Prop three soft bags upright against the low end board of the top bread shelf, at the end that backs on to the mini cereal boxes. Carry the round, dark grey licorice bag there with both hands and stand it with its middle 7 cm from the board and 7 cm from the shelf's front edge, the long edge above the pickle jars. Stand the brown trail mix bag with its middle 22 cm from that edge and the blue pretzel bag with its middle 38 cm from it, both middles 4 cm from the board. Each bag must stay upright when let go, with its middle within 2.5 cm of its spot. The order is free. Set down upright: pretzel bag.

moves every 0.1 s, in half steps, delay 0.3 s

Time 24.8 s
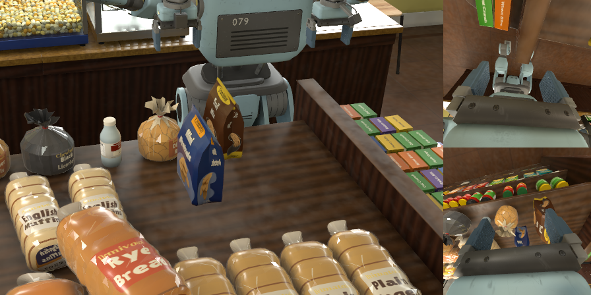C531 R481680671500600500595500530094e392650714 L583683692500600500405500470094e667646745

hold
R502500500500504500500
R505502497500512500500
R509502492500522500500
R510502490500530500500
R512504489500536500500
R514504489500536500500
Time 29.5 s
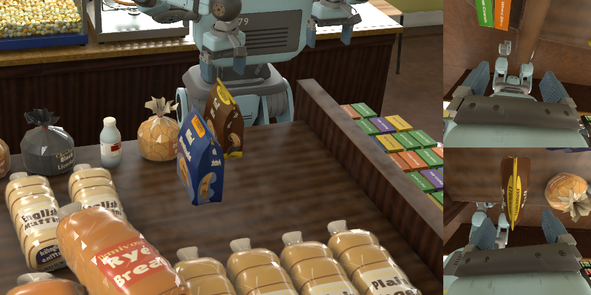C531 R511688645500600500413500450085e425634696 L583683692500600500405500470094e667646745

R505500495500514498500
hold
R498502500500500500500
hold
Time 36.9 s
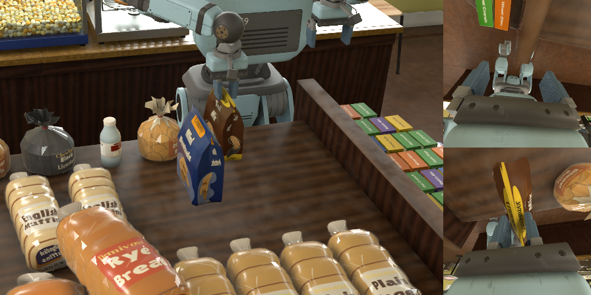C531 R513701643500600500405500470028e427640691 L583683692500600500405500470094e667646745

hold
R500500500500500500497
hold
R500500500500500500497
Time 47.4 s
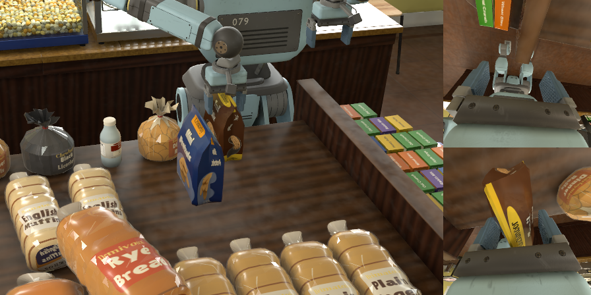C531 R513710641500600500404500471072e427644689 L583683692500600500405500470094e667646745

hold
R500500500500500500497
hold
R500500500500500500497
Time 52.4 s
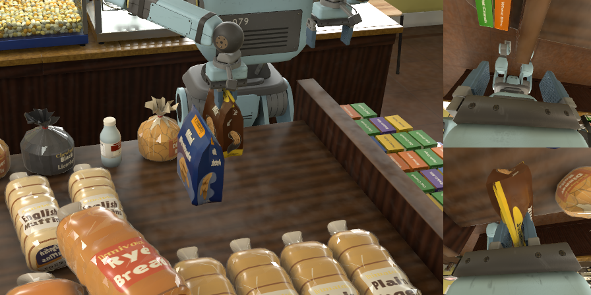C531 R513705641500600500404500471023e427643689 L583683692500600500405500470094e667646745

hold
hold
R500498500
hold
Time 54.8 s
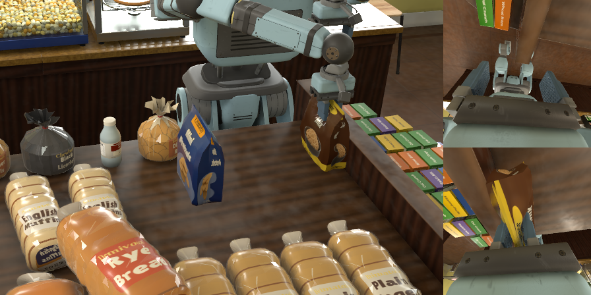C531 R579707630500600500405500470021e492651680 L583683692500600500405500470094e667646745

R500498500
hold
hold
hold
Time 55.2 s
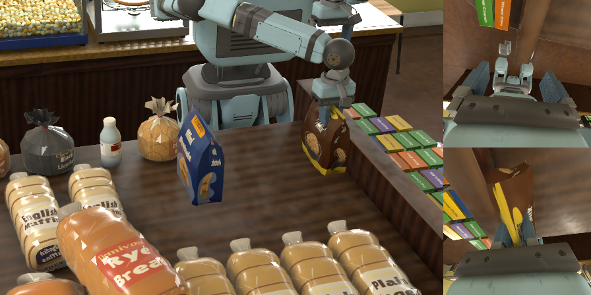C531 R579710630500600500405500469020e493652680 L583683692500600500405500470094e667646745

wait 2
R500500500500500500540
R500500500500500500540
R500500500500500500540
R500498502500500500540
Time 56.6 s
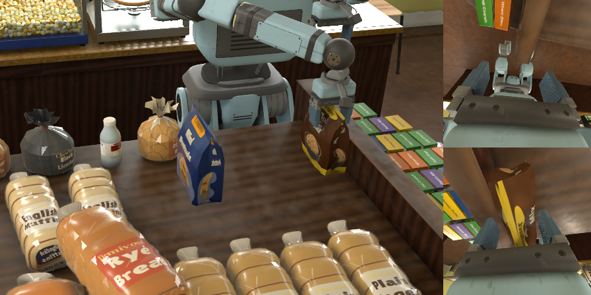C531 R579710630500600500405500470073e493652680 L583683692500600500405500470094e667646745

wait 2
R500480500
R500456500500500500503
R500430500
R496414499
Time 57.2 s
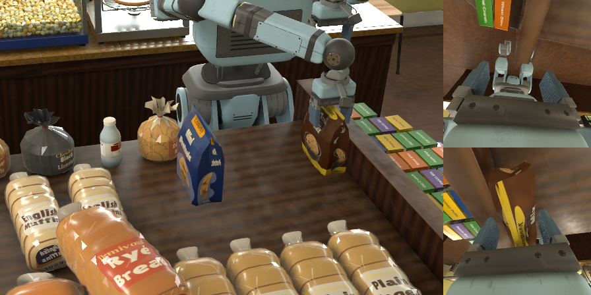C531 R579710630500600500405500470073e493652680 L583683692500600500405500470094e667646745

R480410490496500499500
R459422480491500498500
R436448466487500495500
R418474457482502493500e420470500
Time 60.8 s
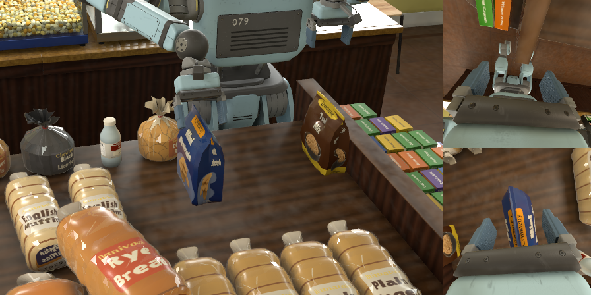C531 R500695589517581444404500471085e425647688 L583683692500600500405500470094e667646745

hold
R500500500500500500497
hold
R500500498500500500497
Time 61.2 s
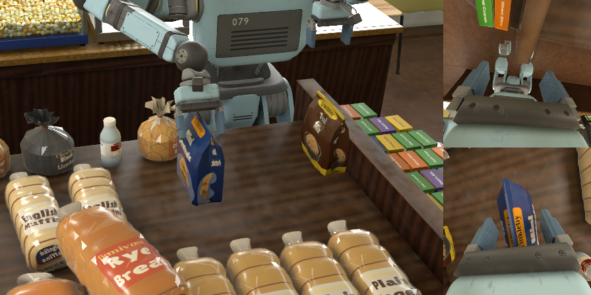C531 R500701589517581444404500471079e424651687 L583683692500600500405500470094e667646745

hold
R500500500500500500497
hold
R500500500498500500497
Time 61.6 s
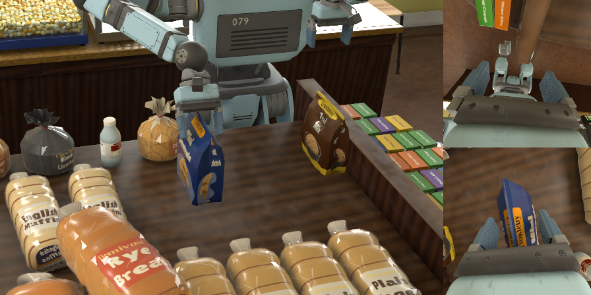C531 R500701589517581444404500472073e424652687 L583683692500600500405500470094e667646745

hold
R500500500500500500497
hold
R500502500500500500497
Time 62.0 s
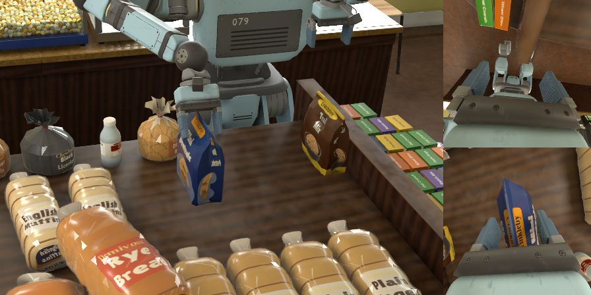C531 R500701589517581443404500471067e424651687 L583683692500600500405500470094e667646745

hold
R500500500500500500497
hold
R500500500500500500497
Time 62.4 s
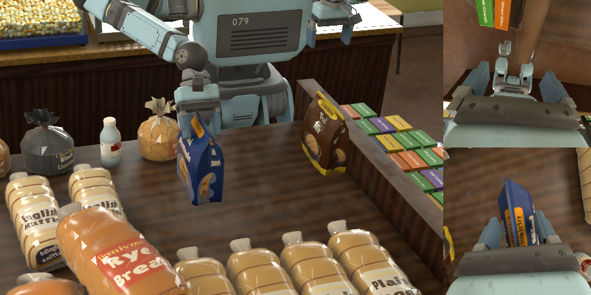C531 R500701589517581444404500471061e424651687 L583683692500600500405500470094e667646745

hold
R500500500500500500497
hold
R500500500500500500497
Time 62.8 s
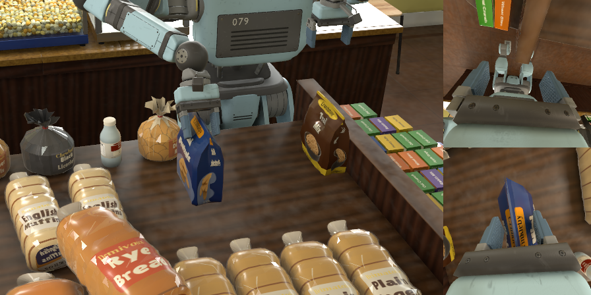C531 R500701589517581444404500471055e424651687 L583683692500600500405500470094e667646745

hold
R500500500500500500497
hold
R500500500500500500497
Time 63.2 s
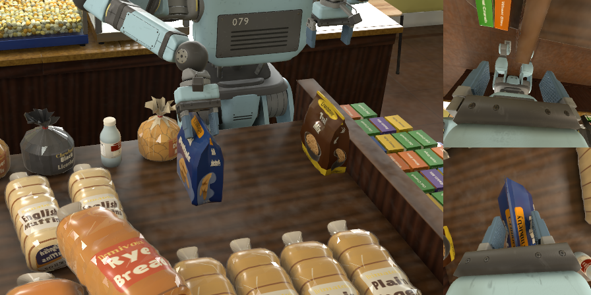C531 R500701589517581444404500471050e424651687 L583683692500600500405500470094e667646745

hold
R500500500500500500497
hold
R500500500500500500497
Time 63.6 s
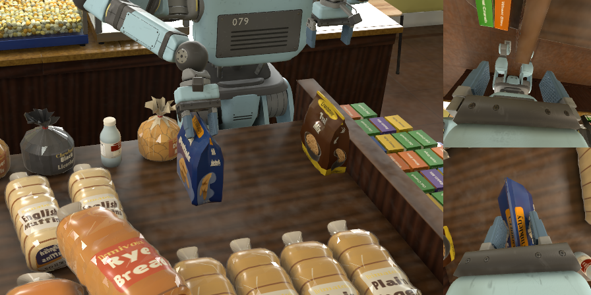C531 R500701589517581444404500471045e424652687 L583683692500600500405500470094e667646745

hold
R500500500500500500497
hold
R500500500500500500497
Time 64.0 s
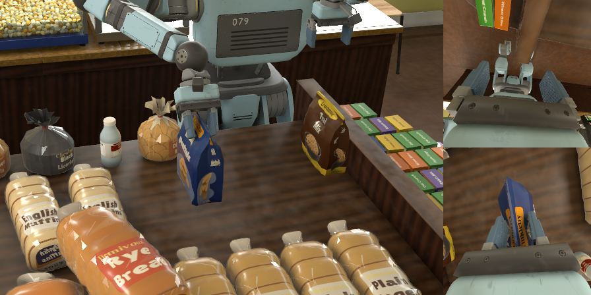C531 R500701589517581444404500471040e424652687 L583683692500600500405500470094e667646745

hold
R500498500498500500497
hold
R500500500500500500497
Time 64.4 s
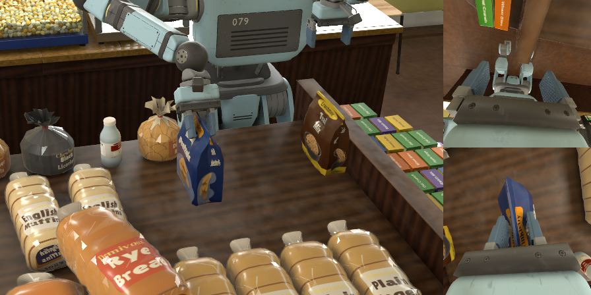C531 R500701589517581444404500471035e424652687 L583683692500600500405500470094e667646745

hold
R500500500500500500497
hold
R500498500500500500497
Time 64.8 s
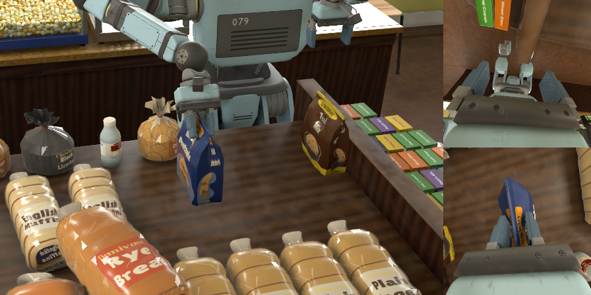C531 R500701589517581444404500471031e424652687 L583683692500600500405500470094e667646745

hold
R500500500500500500497
R500500500
R500498500500500500497
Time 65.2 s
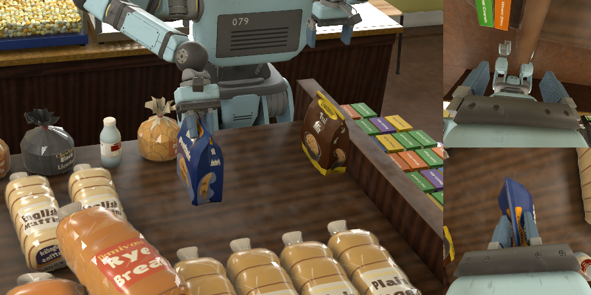C531 R500701589517581444404500471027e424652687 L583683692500600500405500470094e667646745

R500498500
R500500500498500500497
R500500500
R500498500500500500497
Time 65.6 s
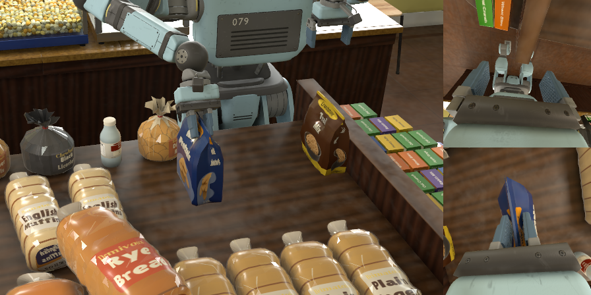C531 R500701589517581444404500471023e424652687 L583683692500600500405500470094e667646745

hold
R500500500500500500497
hold
R500498500500500500497
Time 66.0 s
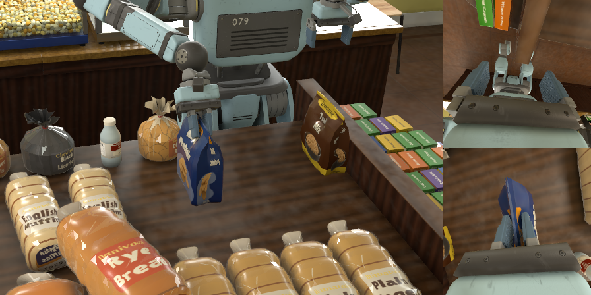C531 R500701589517581444404500471019e424652687 L583683692500600500405500470094e667646745

hold
R500498502500500500497
hold
R500498500498500498497
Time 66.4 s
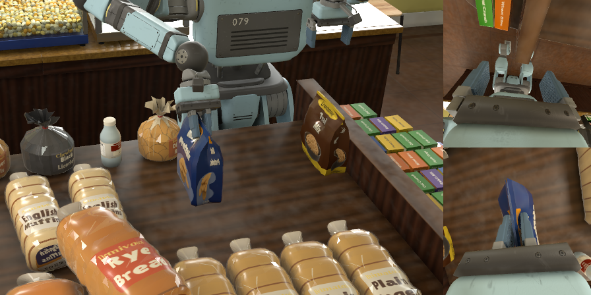C531 R500701589517581444404500471016e424652687 L583683692500600500405500470094e667646745

hold
R500500500500500500497
hold
R500498500500500500497
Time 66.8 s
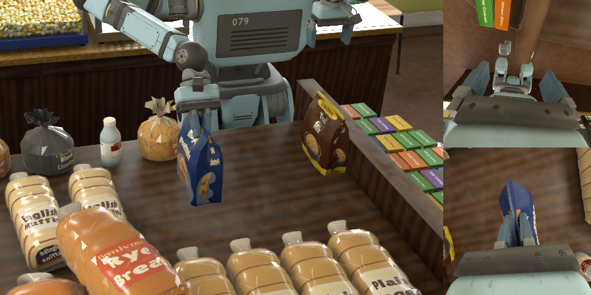C531 R500701589517581443404500471013e424652687 L583683692500600500405500470094e667646745

hold
hold
hold
hold
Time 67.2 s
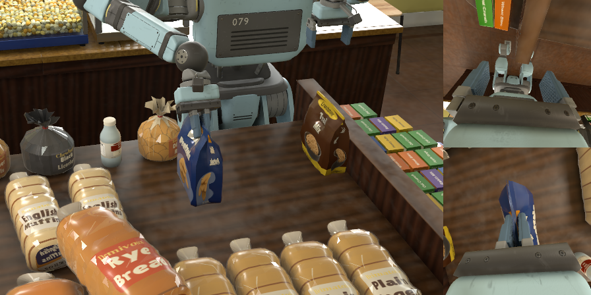C531 R500701589517581444404500471010e424652687 L583683692500600500405500470094e667646745

R500498502
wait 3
R500482500
R500464500
R500456502
R501460504500500500497
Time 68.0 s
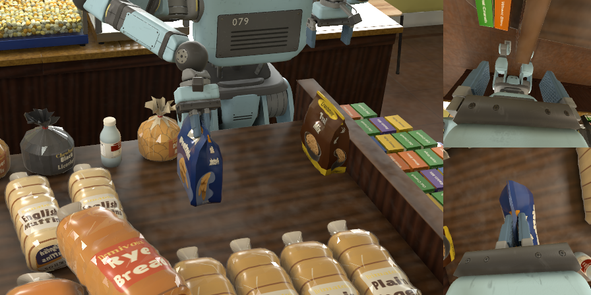C531 R500700589517581444404500471009e423652687 L583683692500600500405500470094e667646745

R500474502500500500507
hold
R500500498500500500507
hold
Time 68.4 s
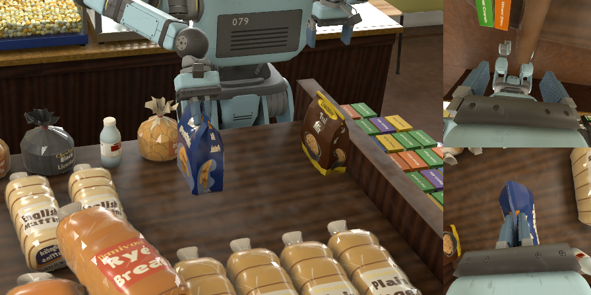C531 R500692589517581444404500471006e424649688 L583683692500600500405500470094e667646745

hold
hold
hold
hold
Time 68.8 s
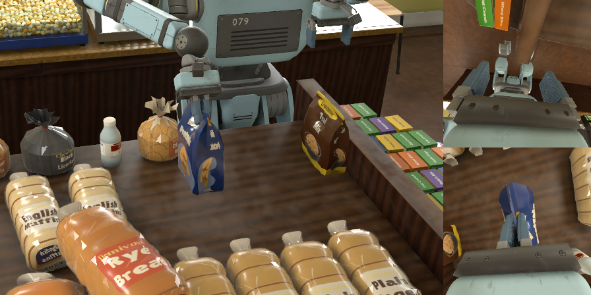C531 R500692589517581444404500471007e424649688 L583683692500600500405500470094e667646745

hold
hold
hold
hold
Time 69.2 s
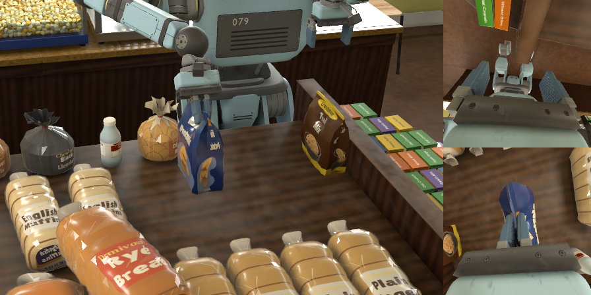C531 R500692589517581444404500471007e424649688 L583683692500600500405500470094e667646745

hold
hold
hold
hold
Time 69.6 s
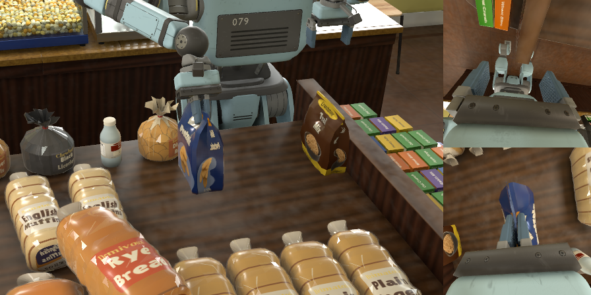C531 R500692589517581444404500471007e424649688 L583683692500600500405500470094e667646745

hold
hold
hold
hold
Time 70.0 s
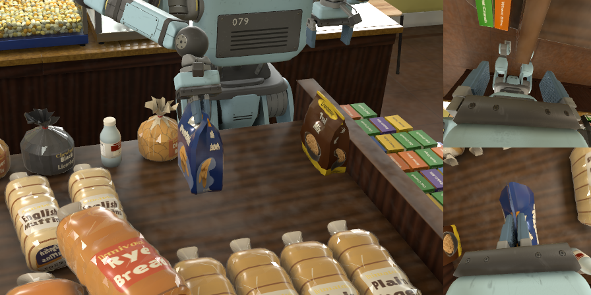C531 R500692589517581444404500471007e424649688 L583683692500600500405500470094e667646745

hold
hold
hold
hold
hold
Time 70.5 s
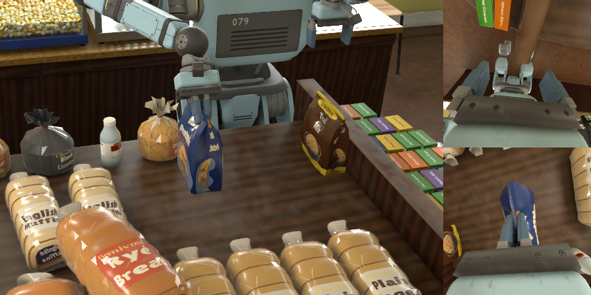C531 R500692589517581444404500471007e424649688 L583683692500600500405500470094e667646745

hold
hold
hold
hold
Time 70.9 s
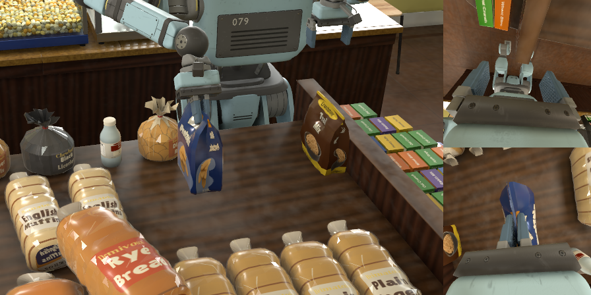C531 R500692589517581444404500471007e424649688 L583683692500600500405500470094e667646745

hold
hold
hold
R500498502500500500507
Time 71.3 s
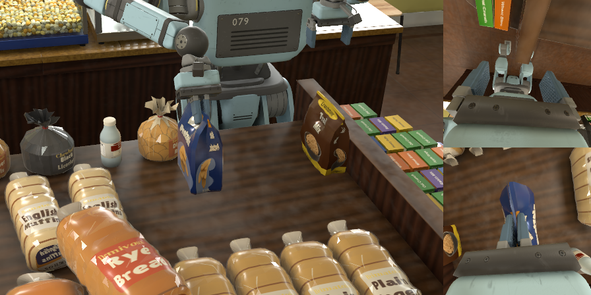C531 R500692589517581444404500471007e424649688 L583683692500600500405500470094e667646745

hold
hold
hold
hold
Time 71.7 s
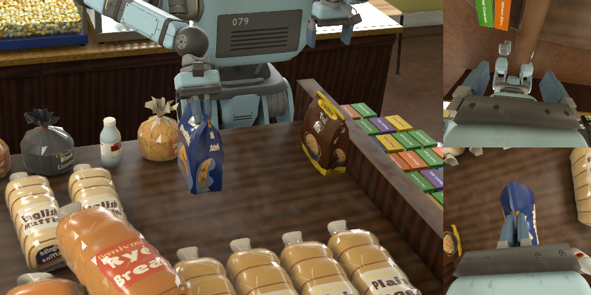C531 R500692589517581444404500471007e424649688 L583683692500600500405500470094e667646745

hold
R500498500500500500507
hold
hold
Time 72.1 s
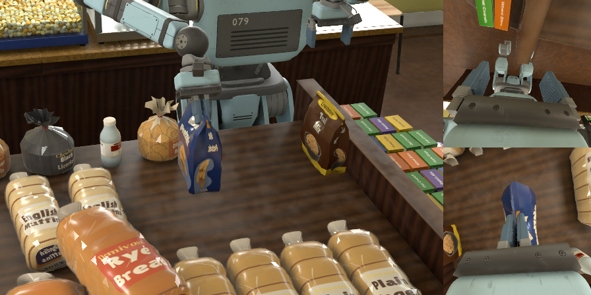C531 R500692589517581444404500471005e424649688 L583683692500600500405500470094e667646745

R522498500
R546498497
R574498493e559488480
R594498491e576490474
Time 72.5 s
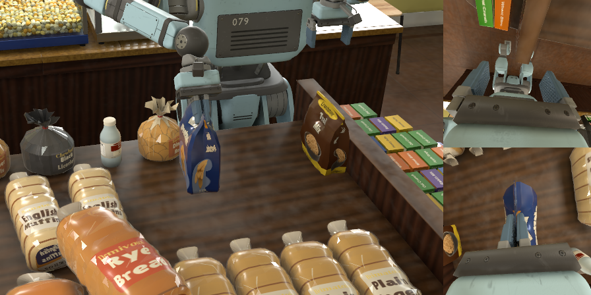C531 R501692589517581444404500471005e424649688 L583683692500600500405500470094e667646745

R604500491e585494475
R604500491500498500500e587498476
R602498492e591502477
R602498492e593506483
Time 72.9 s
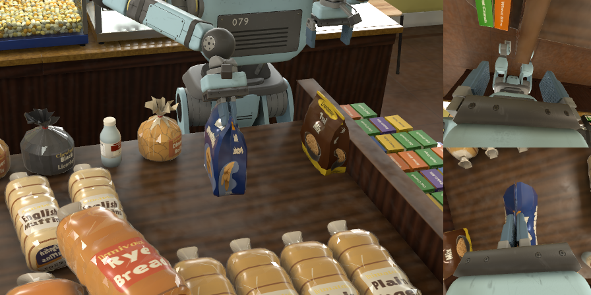C531 R518692587517581444404500471005e436648683 L583683692500600500405500470094e667646745

R604498491e597510486
R604498491e600514490
R604498491e603518493
R603500493498498500500e606522499
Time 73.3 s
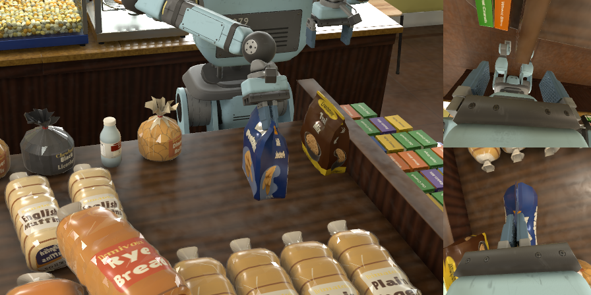C531 R541692585517581445404500470005e457648678 L583683692500600500405500470094e667646745

R604500497
R602500502
R602502510
R598506519
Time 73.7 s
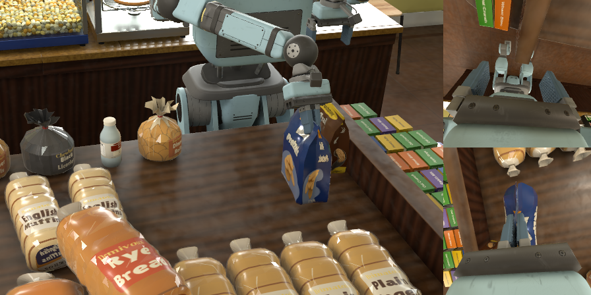C531 R565692583517581445405500470005e480652677 L583683692500600500405500470094e667646745

R578520521
R552532516
R526532507
R509526502500500498507
